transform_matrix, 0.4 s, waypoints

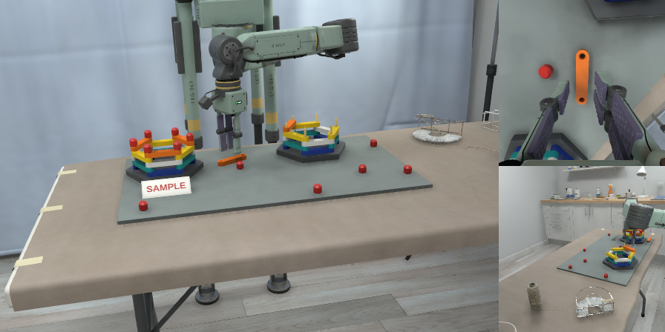R 590 -75 57, 0 0 -100, -90 -44 0, 33. Base. Camera 1828 -242 470, -92 16 -36, 18 98 -4
matrix: 0.441 -0.898 0.001 0.590 -0.898 -0.441 0.004 -0.075 -0.003 -0.002 -1.000 0.057; gripper: 0.033
base: 0.000 0.000 0.000

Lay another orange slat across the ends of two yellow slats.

matrix: 0.438 -0.899 0.001 0.590 -0.899 -0.438 -0.003 -0.076 0.003 0.000 -1.000 0.037
